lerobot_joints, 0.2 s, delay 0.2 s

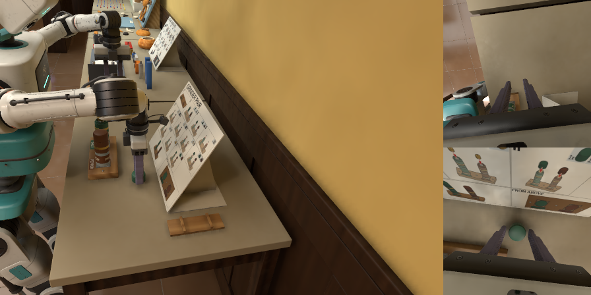R joints 106 23 -119 110 -82 64 81, 395 -84 22, 0 0 -100, -1 -100 0, 62. L joints 102 72 -81 126 -75 104 -32, 340 299 183, 0 0 -100, 100 2 0, 34. Torso joints 363. Base. Camera 320 -1003 693, 31 80 -51, 95 -30 11
{"right_j1.pos": 106.4, "right_j2.pos": 23.2, "right_j3.pos": -119.4, "right_j4.pos": 109.7, "right_j5.pos": -82.3, "right_j6.pos": 64.1, "right_j7.pos": 81.4, "right_grip.pos": 49, "left_j1.pos": 101.7, "left_j2.pos": 71.7, "left_j3.pos": -80.9, "left_j4.pos": 125.9, "left_j5.pos": -75.0, "left_j6.pos": 104.1, "left_j7.pos": -32.5, "left_grip.pos": 26, "t1.pos": 362.8, "forward.pos": 0.0, "left.pos": 0.0, "turn_left.pos": 0.0}

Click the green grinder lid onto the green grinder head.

{"right_j1.pos": 105.9, "right_j2.pos": 23.0, "right_j3.pos": -119.6, "right_j4.pos": 109.5, "right_j5.pos": -82.7, "right_j6.pos": 63.8, "right_j7.pos": 81.6, "right_grip.pos": 29, "left_j1.pos": 101.7, "left_j2.pos": 71.7, "left_j3.pos": -80.9, "left_j4.pos": 125.9, "left_j5.pos": -75.0, "left_j6.pos": 104.1, "left_j7.pos": -32.5, "left_grip.pos": 26, "t1.pos": 362.9, "forward.pos": -0.1, "left.pos": -0.1, "turn_left.pos": 0.0}
